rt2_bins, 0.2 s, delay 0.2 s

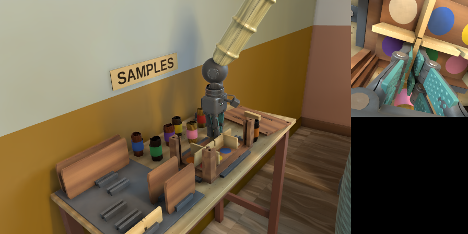R 645 -183 51, 0 0 -100, -4 100 0, 5. Camera 125 539 507, 65 -65 -40, -73 -68 -6

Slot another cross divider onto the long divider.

0 128 128 128 128 128 128 152
